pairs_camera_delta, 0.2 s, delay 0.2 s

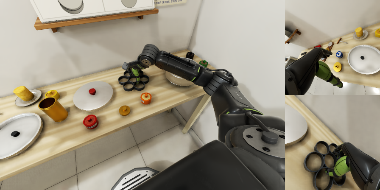R -48 -95 654, -2 64 77, -56 -65 51, 36, tips 15 12 125, 15 82 126, 6 44 67, -10 40 60, -21 40 54. L -541 120 234, -2 64 77, 80 47 -37, 96, tips 15 12 123, 21 -106 124, 4 -106 125, -13 -107 122, -28 -104 102. Base. Camera 451, 0 -66 -75

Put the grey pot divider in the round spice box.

R: position x=+6 y=-18 z=-18 grip=-14 thumb thumb_x=+2 thumb_y=+22 thumb_z=-3 index index_x=+2 index_y=-21 index_z=-3 middle middle_x=+0 middle_y=+0 middle_z=-3 ring ring_x=+0 ring_y=+1 ring_z=-3 little little_x=+0 little_y=+0 little_z=-2 | L: position x=+0 y=+0 z=+0 rotation rx=+0.1 ry=+0.1 rz=+0.1 | base forward=+0 left=+0 turn_left=+0.0
